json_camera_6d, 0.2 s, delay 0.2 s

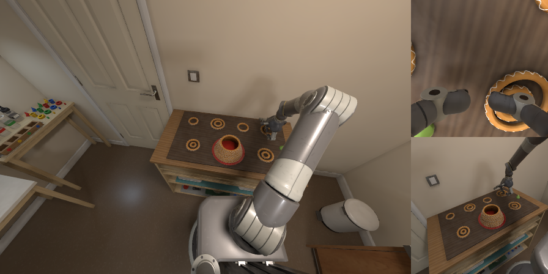R 458 -25 1015, -1 49 87, -1 -87 49, 18, tips 0 -22 157, 30 124 157, 0 20 160, -30 125 157. Base. Camera 872, 0 -61 -79
{"arm": {"position": [0.458, -0.025, 1.015], "rotation": [-1.000, 0.005, -0.014, -0.011, -0.874, 0.485], "gripper": 0.018, "thumb": [0.000, -0.022, 0.157], "index": [0.030, 0.124, 0.157], "middle": [0.000, 0.020, 0.160], "ring": [-0.030, 0.125, 0.157]}, "base": [0.000, 0.000, 0.000]}

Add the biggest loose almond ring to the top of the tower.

{"arm": {"position": [0.511, -0.039, 1.049], "rotation": [-1.000, 0.008, -0.009, -0.011, -0.878, 0.479], "gripper": 0.019, "thumb": [0.000, -0.022, 0.157], "index": [0.030, 0.125, 0.157], "middle": [0.000, 0.020, 0.160], "ring": [-0.030, 0.125, 0.158]}, "base": [0.000, 0.000, 0.000]}
